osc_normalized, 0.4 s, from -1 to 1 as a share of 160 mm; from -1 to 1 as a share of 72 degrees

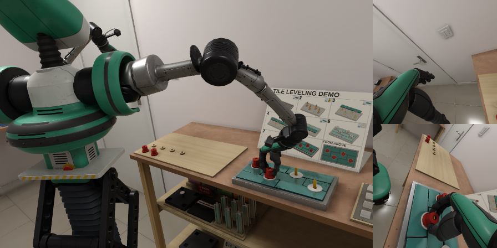R 143 -644 908, 0 1 -100, 78 62 0, 19, tips 15 30 124, 24 65 126, 6 63 124, -10 42 56, -22 41 51. L 547 61 1295, 0 0 -100, -100 0 0, 96, tips 15 12 123, 21 -106 124, 4 -106 125, -13 -107 122, -28 -104 102. Base. Camera -705 -555 1412, 92 21 -33, 18 -97 -13

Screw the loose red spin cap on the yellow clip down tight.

[-0.015, 0.000, -0.004, 0.001, -0.005, -0.641, 0.92, 0.007, 0.025, -0.012, 0.000, -0.012, 0.000, 0.002, -0.013, 0.000, -0.001, 0.010, -0.003, 0.000, 0.000, 0.000, 0.000, 0.000, 0.000, 0.000, 0.000, 0.000, -1.00, 0.000, 0.000, 0.000, 0.000, 0.000, 0.000, 0.000, 0.000, 0.000, 0.000, 0.000, 0.000, 0.000, 0.000, 0.000, 0.000, 0.000, 0.000]
